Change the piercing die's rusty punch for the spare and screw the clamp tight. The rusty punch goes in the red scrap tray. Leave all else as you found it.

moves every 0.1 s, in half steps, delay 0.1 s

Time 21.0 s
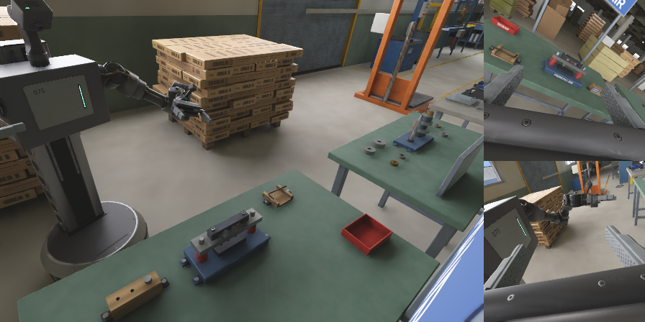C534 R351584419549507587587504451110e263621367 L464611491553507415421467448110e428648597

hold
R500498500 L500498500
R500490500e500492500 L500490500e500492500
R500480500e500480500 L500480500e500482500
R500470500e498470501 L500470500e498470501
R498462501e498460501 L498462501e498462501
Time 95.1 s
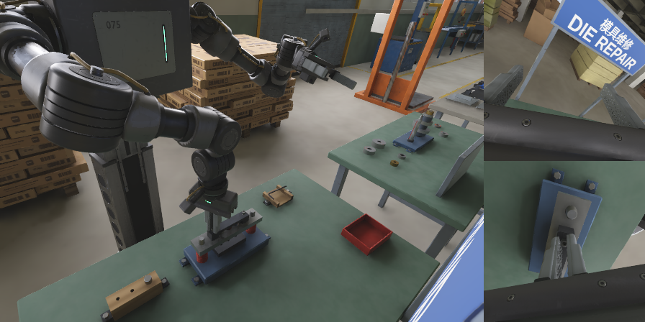C534 R490635376500600500404500528009e450536340 L565544420543507410416467457110e540581530

R500498500500362500500
R500498500500364500500
R500498500500362500500e514464517
R502498499500362500500
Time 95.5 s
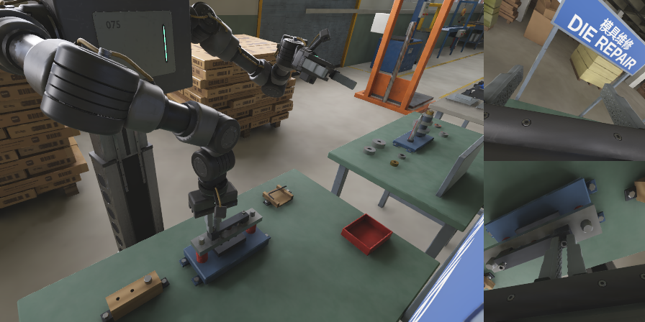C534 R490635376500600500418500443009e453531342 L565544420543507410416467457110e540581530

R503498500500364500500
R503498500500364497500e505480506
R501498502500362497500e500494500
R501498502502362499500e499500498
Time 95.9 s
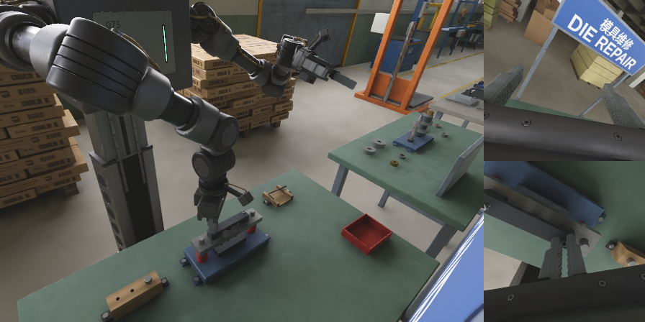C534 R490635376500600500494500400009e455525345 L565544420543507410416467457110e540581530

R500498500500362500500e499502498
R500498500500362500500
R500496500500364500500e500498500
R500496500500364500500
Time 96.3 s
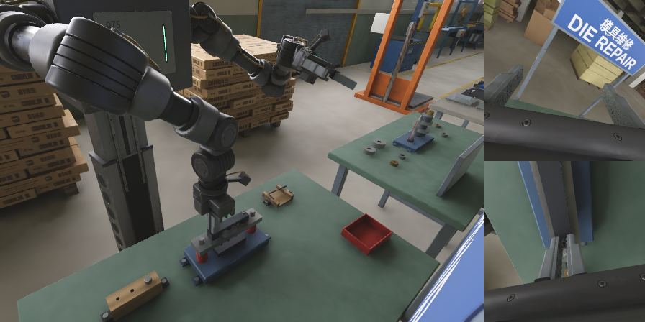C534 R490635376500600500574500433009e455525345 L565544420543507410416467457110e540581530

R500496500500362500500e499502498
R500498500500362500500
R500498500500362500500
R500498500500372500500
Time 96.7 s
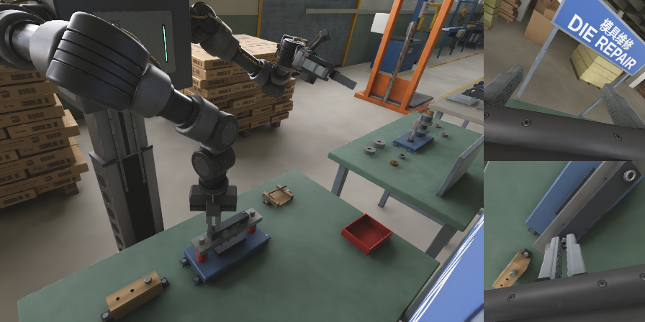C534 R491634376500600500599500516009e455524346 L565544420543507410416466457110e540581530

R500498500500412500500
R498498501500460500500
hold
hold
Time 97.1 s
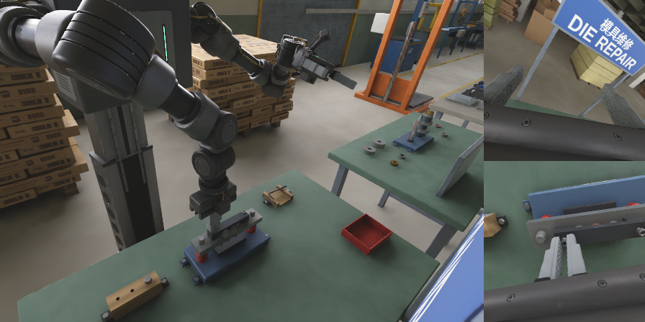C534 R491634376500600500572500570009e457520348 L565544420543507410416466457110e540581530

hold
R499500498500500500533
hold
hold
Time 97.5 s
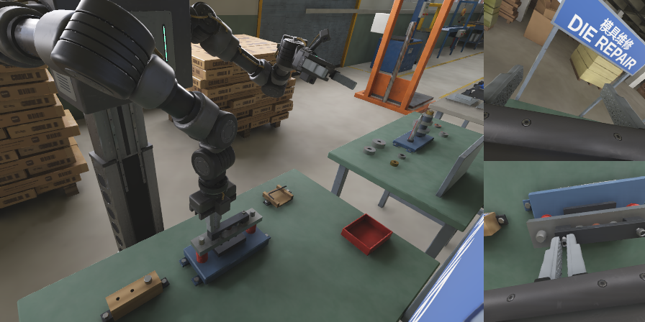C534 R490634376500600500571500570009e457520348 L565544420543507410416467457110e540581530

R500500500
hold
hold
R500494500
R500486500500502500500
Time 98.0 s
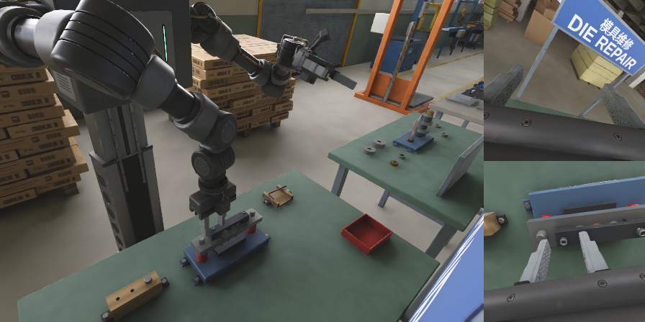C534 R491634376500600500571500570042e457520348 L565544420543507410416467457110e540581530

R500476503509512498500
R502470506522528494500
R505468512537548491500
R509474513552570490500
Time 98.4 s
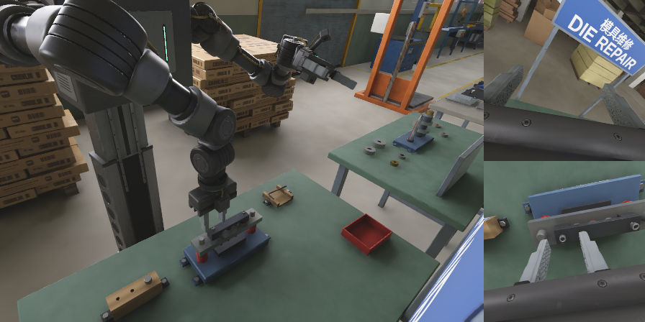C534 R491630376502600505577495564042e454518345 L565544420543507410416466457110e540581530

R512482516560584493500
R513490515561592494500
R515498514560594499500
R515510511557594501500
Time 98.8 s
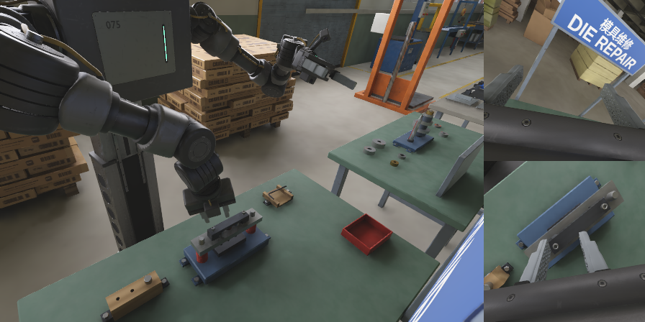C534 R493626379518592535596476513042e436527328 L565544419543507410416467457110e540581530

R516520510555594505500
R515528508553596507500
R513528502546584508500e434584488
R508526501536566505500
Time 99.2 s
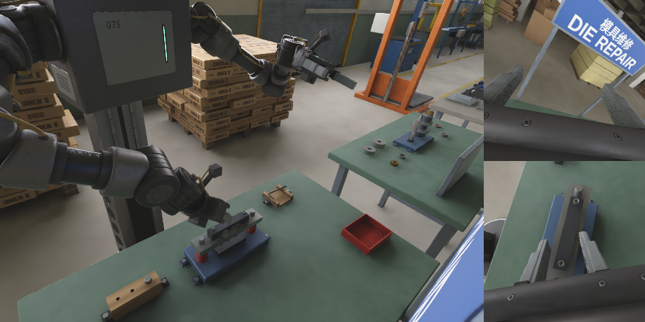C534 R496629381542577547584486448042e419545320 L565544420543507410416467457110e540581530

R506516500521542503500
R504508502
R503500500503506500500
R501500502
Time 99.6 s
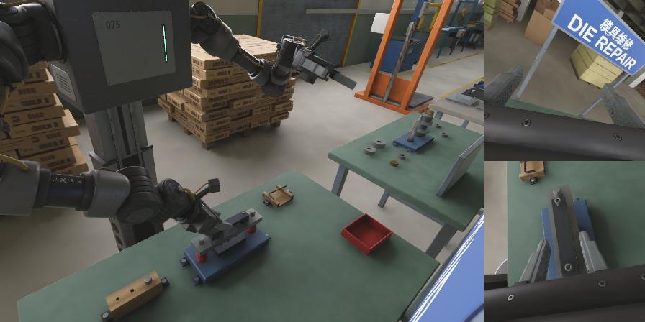C534 R497633381555571544562500422042e412555319 L565544420543507410416467457110e540581530

hold
hold
R504508505
R510516512
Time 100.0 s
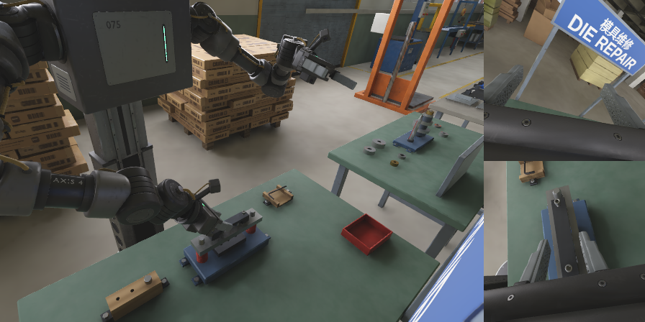C534 R497633381555570545562500422042e412555319 L565544420543507410416467457110e540581530

R517524517
R521528519
R519524516
R512518511
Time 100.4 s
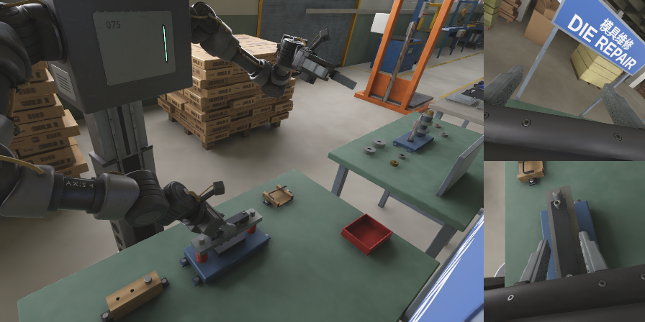C534 R500637384555571545563500422042e416558321 L565544420543507410416466457110e540581530

hold
hold
R500500500
R500500500
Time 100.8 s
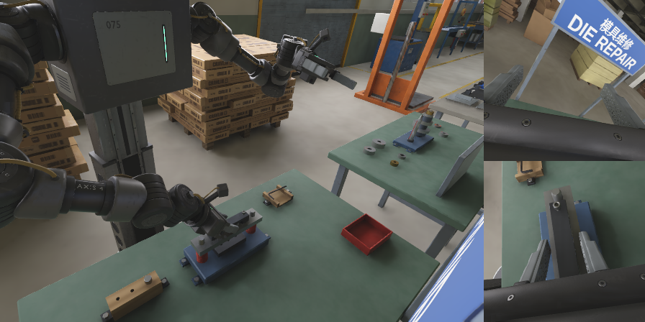C534 R502639385555571545563500422042e417560323 L565544420543507410416467457110e540581530

hold
R500500500500500500460
R500500500500500500460
R500500500500500500460
R500500500500500500466
hold
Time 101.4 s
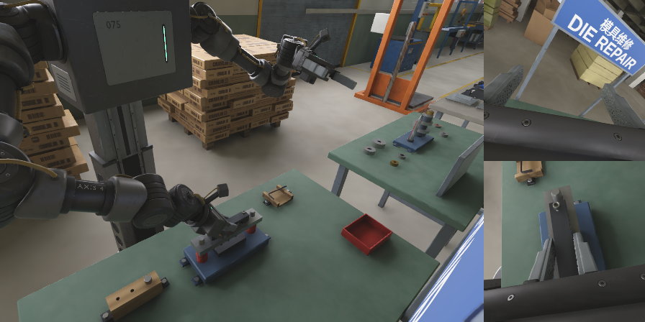C534 R502639385555571545563500422023e418560323 L565544420543507410416467457110e540581530

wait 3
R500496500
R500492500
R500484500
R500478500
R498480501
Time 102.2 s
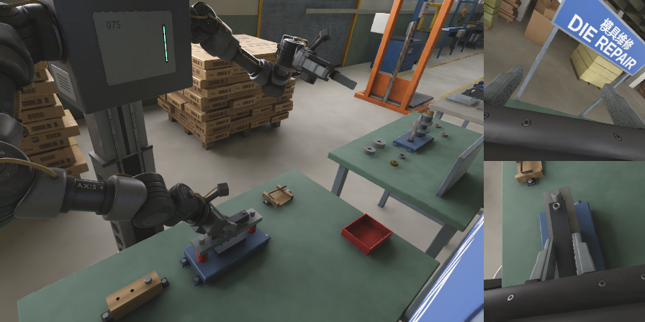C534 R502638385555571545563500422024e418559323 L565544420543507410416466457110e540581530

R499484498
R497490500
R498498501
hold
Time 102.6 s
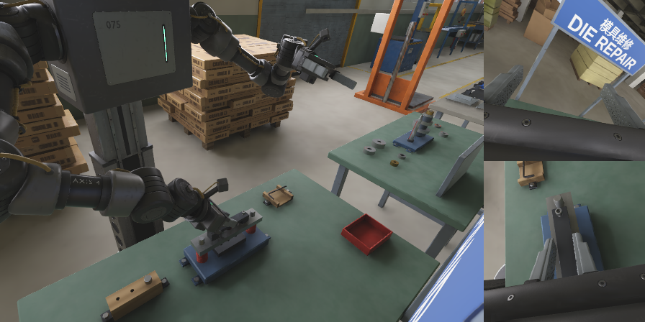C534 R502635385555570544562500422025e417557322 L565544420543507410416467457110e540581530

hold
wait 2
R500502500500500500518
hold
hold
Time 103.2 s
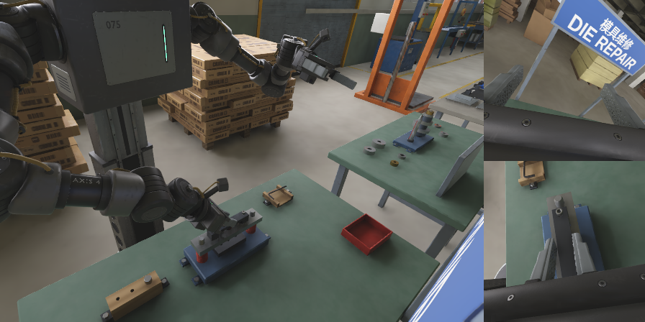C534 R502635385555571545563500422023e417557322 L565544420543507410416467457110e540581530

hold
R499498498
R492494494
R483488486
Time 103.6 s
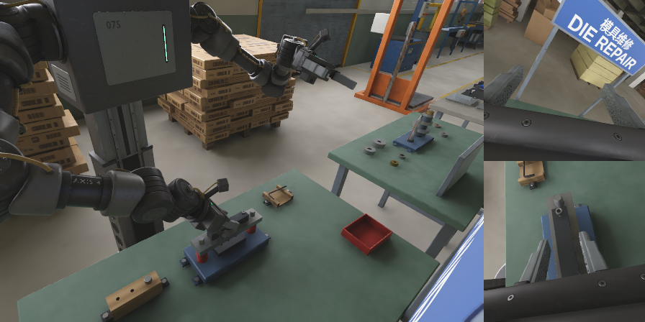C534 R502635385555571545563500422041e417557322 L565544420543507410416466457110e540581530

R476484481
R475484480
R484490488
hold
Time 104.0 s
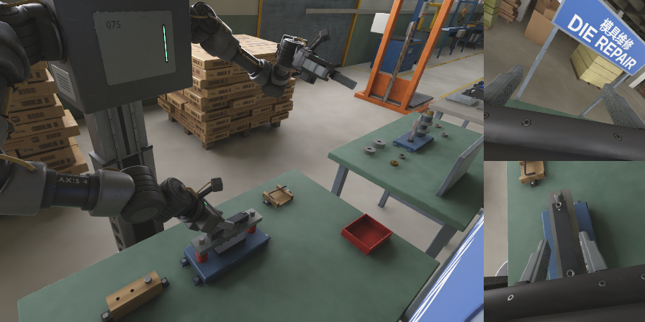C534 R498632382555571545563500422041e413555319 L565544420543507410416467457110e540581530

hold
hold
hold
R504508505
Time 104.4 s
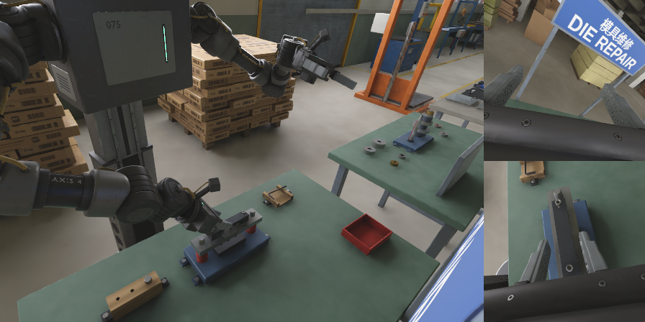C534 R497632381555571544563500422041e412555319 L565544420543507410416466457110e540581530

R511516509
R516528515
R522532516
R517528517
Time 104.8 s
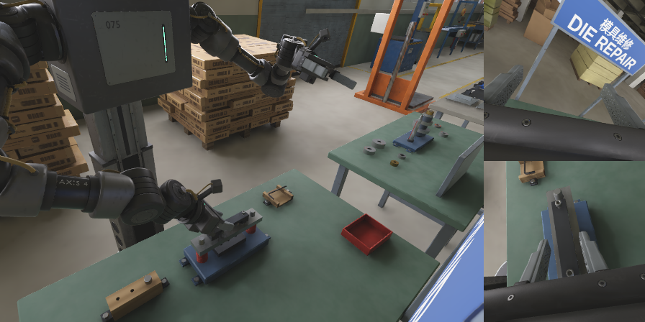C534 R499635383555570545563500422041e414557320 L565544420543507410416467457110e540581530

R512518511
R505508506
R501504502
hold
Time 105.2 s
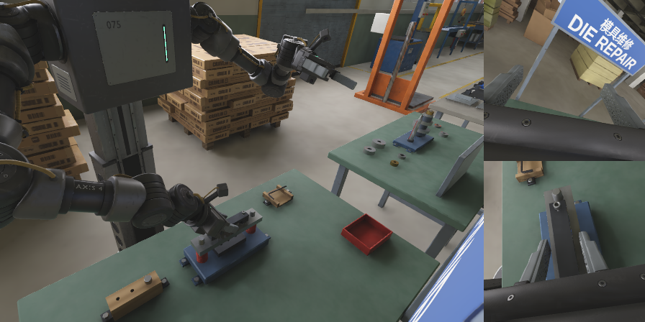C534 R502639385555571545563500422041e417560323 L565544420543507410416467457110e540581530

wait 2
R500500500500500500460
R500500500500500500460
R500500500500500500460
R500498500500500500467
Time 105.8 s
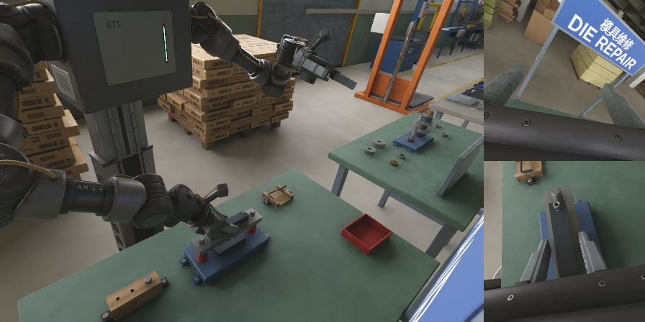C534 R502639385555571545563500422033e417560323 L565544420543507410416467457110e540581530

hold
hold
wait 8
R498494501
R498490501
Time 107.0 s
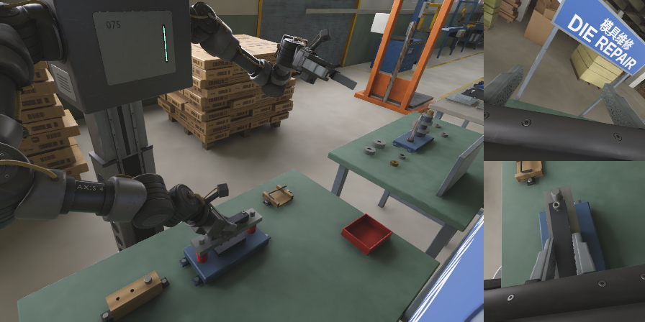C534 R502639385555571544563500422024e417560323 L565544420543507410416467457110e540581530

R500482500
R499480498
R500478500
R500474500
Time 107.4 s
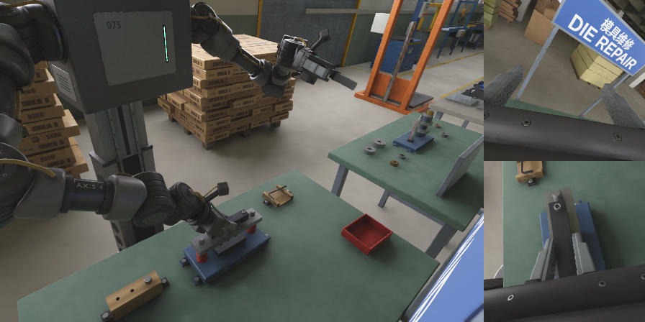C534 R502638385555571544563501422024e417560323 L566545419543507410416466457110e540581530

hold
R498486501500500497500
hold
hold
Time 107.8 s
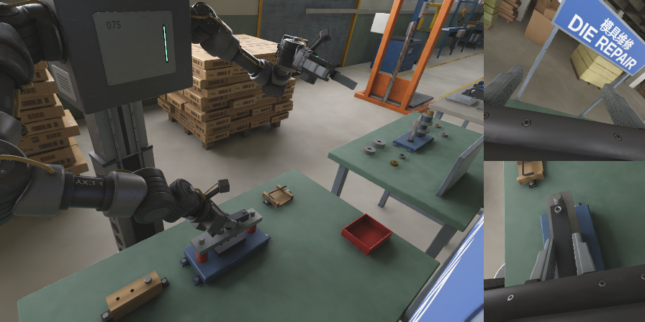C534 R502635385555571544563500422024e418558322 L565544419543507410416467457110e540581530

hold
R497490500 L500500500500500500460
R495480497e499480493 L499502498500502500460
R481468487500504500500 L486514493503508500460
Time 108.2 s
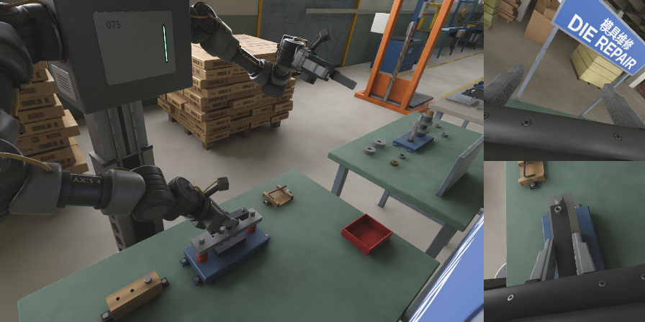C534 R502634385555571544563500422024e417557322 L565544420543507410416466457110e540581530

R459468477500508500500 L470532484507518499500
R428474459500514500500 L447560469514532498500
R405488445502518499500 L431580457520544496500
R387498434502522499500 L418594452523550493500
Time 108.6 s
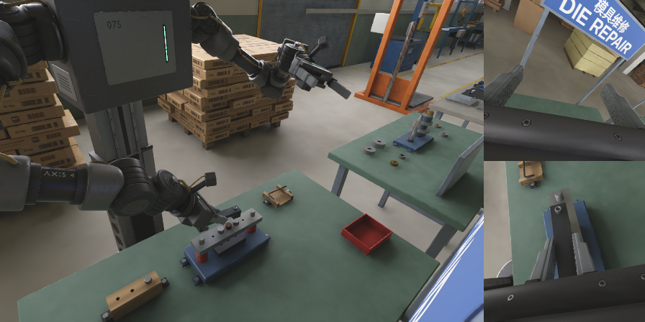C534 R493629380558571540558500418024e410553318 L559552416530512406411469467110e539583530

R383500432500524500500 L416598451525554492460
R383500432500524500500e361486486 L415598454523554490460
R386500435500524500500 L419598456522554489460
R387500434500524500500 L421598457522554486468
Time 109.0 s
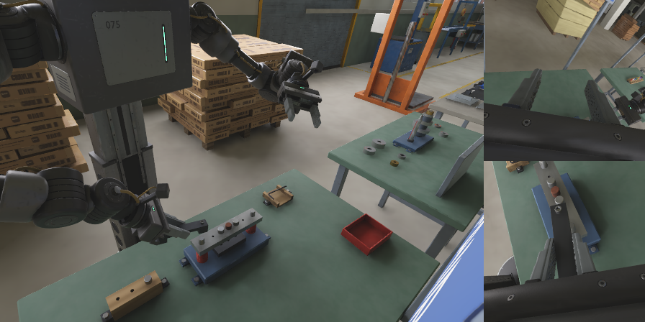C534 R471629367564571531544500410024e384552313 L543570406498526404403478496054e539585526

R386498432500524500500 L419598459522554483500
R384500431500522500500 L419598459523552480500
R386500432500522500500 L419598459521550479500
R384500434500524500500 L423598460523550478500
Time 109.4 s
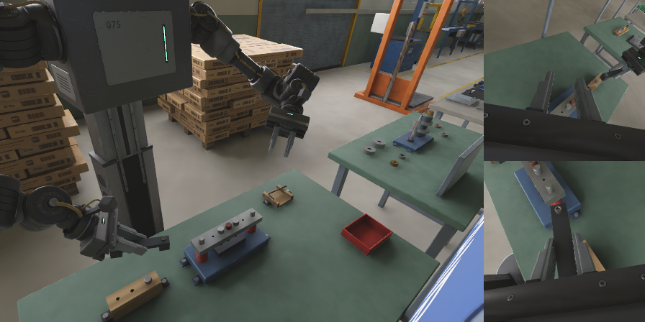C534 R449629354567571521530500405024e356548315 L528589398470541414405487527030e541586515

R386498435500524500500 L425600462523550475500e504496398
R386498435500524500500 L426600464525548473500e502492392
R391500436500522500500 L426600464523546472500e506478394
R409502447500518500500 L429598464523544472500e505468393
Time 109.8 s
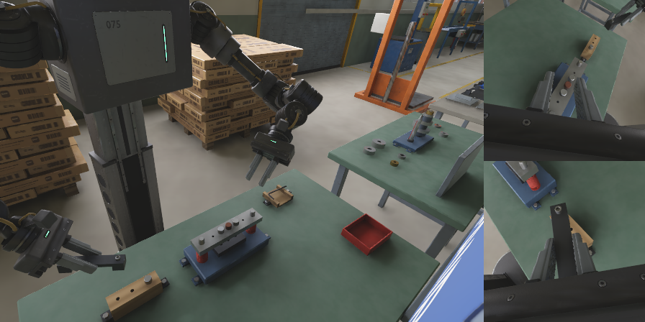C534 R428629341570571510515500401024e333540323 L514609391453559434417495555030e542585496

R435500461500512500500 L433598465522542470500e501460391
R467498481500508500500 L443592470520536475500e489472399
L458584476516528478500
R500498500 L475562487509516486500
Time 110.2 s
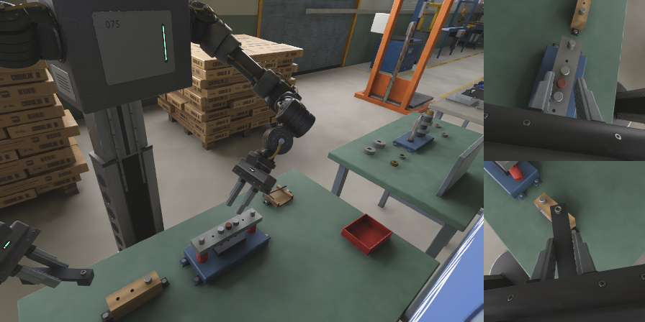C534 R416629335571571505507500400024e323535330 L501627384450575457434500575030e541579476

L489538496505506493500
L498518501
hold
hold
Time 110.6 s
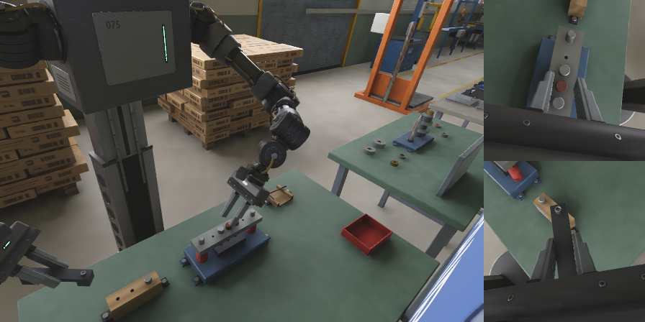C534 R417629335570571505507500400024e323535330 L499634383452579462438500578030e539580470

hold
hold
hold
R500498503
hold
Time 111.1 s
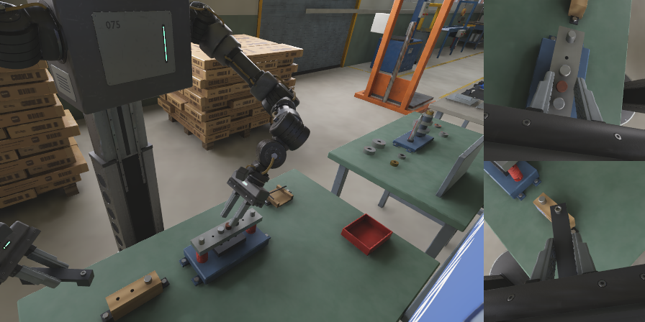C534 R417629335570571505507500400024e323535330 L499634383452579462437500578030e539580470

hold
hold
L501506502
L501514502
L501524502500502500500
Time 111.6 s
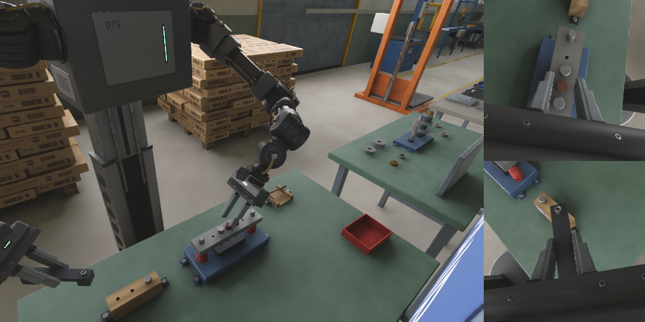C534 R417629335570571505507500400024e323535330 L499635383452579461437500578030e539580470

L501526502
L500524503
L500516503
L500508500
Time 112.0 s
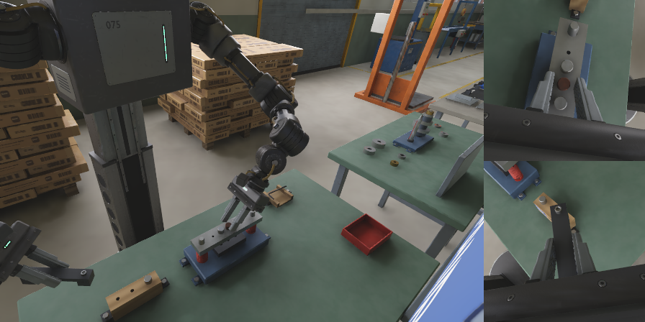C534 R417629335570571505507500400024e323535330 L500639383452579462438500579030e537581470

L500502500
hold
hold
L501500502500500500470
hold
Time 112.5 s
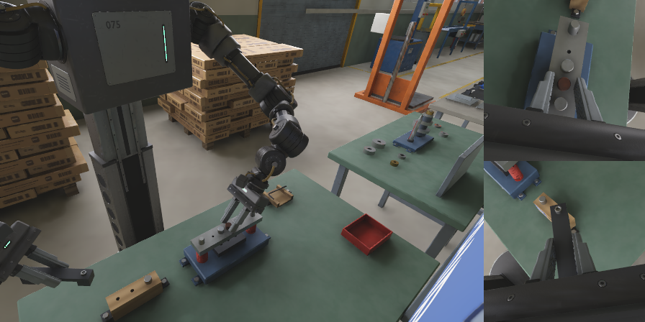C534 R417629335570571505507500400024e323535330 L500640383452579462438500579030e537582470

hold
hold
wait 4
L500488500
L498476501
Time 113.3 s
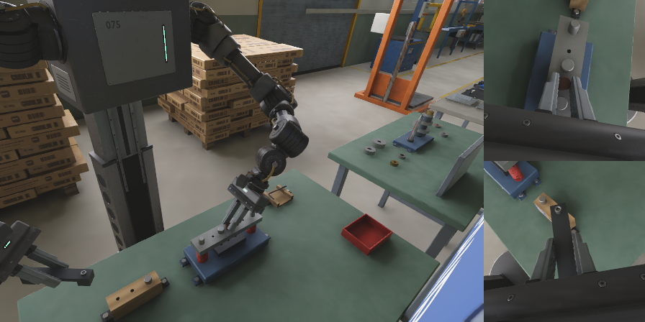C534 R417629335570571505507500400024e323535330 L500640383452579462438500579017e537582470

L500458500
L500446500
L504440502500498500500e521468500
L513444502498494501500e528464508
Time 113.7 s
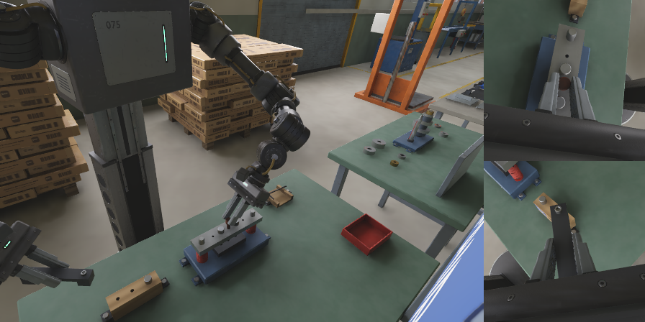C534 R417629335570571505507500400024e323535330 L500633383452579462438500578017e539579470

L546462505494480500500e529478536
L583482507492466499500e527496564
R501498502 L618504511487450501500
L637516514486442502500
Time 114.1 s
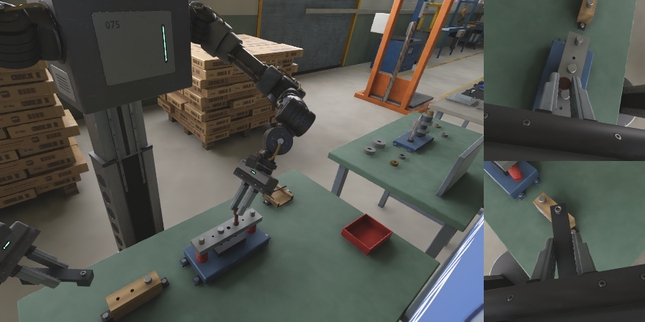C534 R416629335571571505507500400024e323535330 L507626384457578455429502571017e544575475

L649522516486436502500
L653522515484436500500
L652522517484436500500
L653522518484436500500
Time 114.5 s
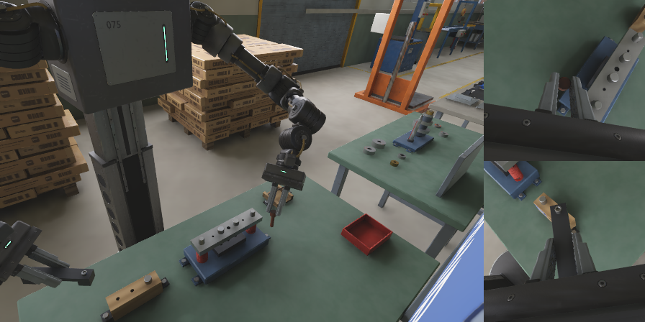C534 R417629335570571505507500400024e323535330 L534629386478573435408506538017e546579493

L652522519486436499500
L656524521486434499500
L656524521486434499500
L656524524484434500500
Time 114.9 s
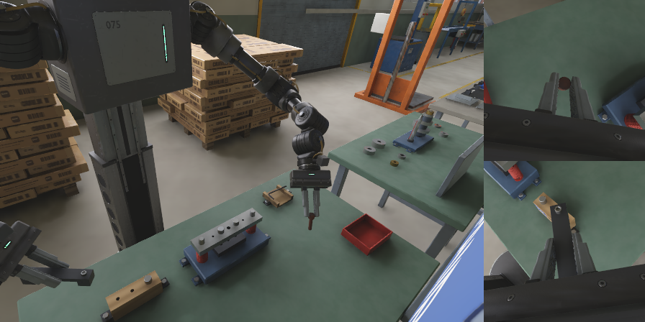C534 R417629335570571505507500400024e323535330 L563633390507566425400508497017e544583502

L653522524484434500500
L653522527484434500500
L650522526486436499500
L643522527486438499500
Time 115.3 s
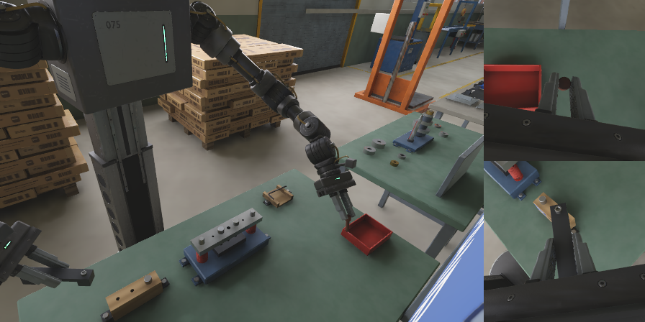C534 R417629335570571505507500400024e323535330 L592637394538559429410504456017e540587502

L615518522489450499500
L584512517492462499500
L543506507496480498500
L517504504499490498500
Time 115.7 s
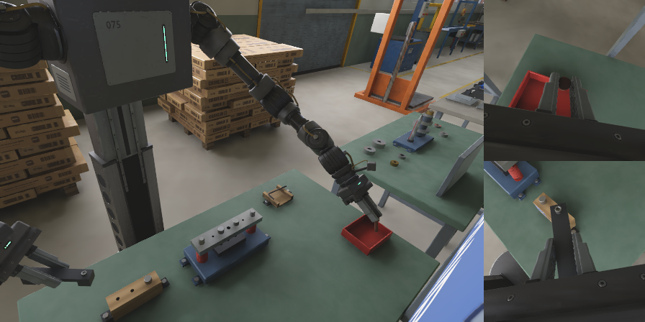C534 R417629335570571505507500400024e323535330 L615641399560554441430500429017e539589492

L502500499
hold
hold
L500510500
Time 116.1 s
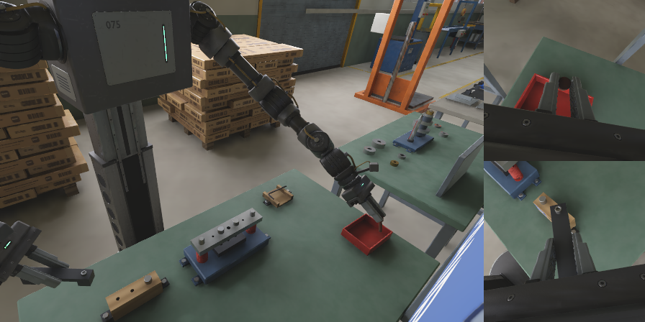C534 R417629335570571505507500400024e323535330 L617641399563553443433500426017e538589490

L500520500
L500536500
L500546500
L498548501501500502500
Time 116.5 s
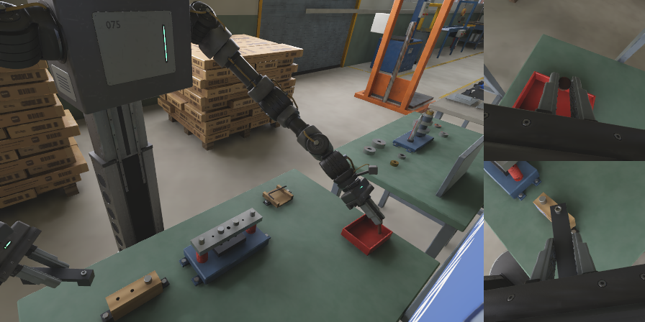C534 R417629335570571505507500400024e323535330 L617645399563553443433500426017e537589488

L495540504503500503500
L489530509505500506500
L483524517508500509500
L479524521515500514500
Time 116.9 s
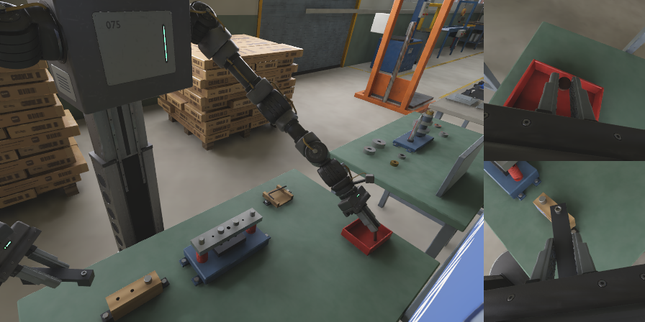C534 R417629335570571505507500400024e323535330 L617652399562555444433500426017e535590483

L479530521520500520500
L485534516524500524500
L489534512524500527500
L491528508520500523500
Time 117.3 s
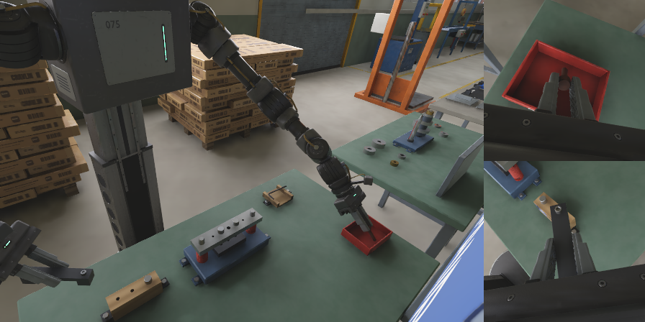C534 R417629335570571505507500400024e323535330 L613657403556567450433500426017e537589484

L492520507516500518500
hold
hold
hold
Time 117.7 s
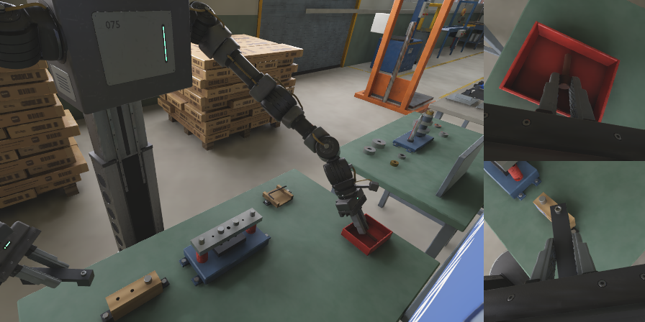C534 R417629335570571505507500400024e323535330 L612661404547577457433500426016e539584477

L500502503501500502512
hold
hold
hold
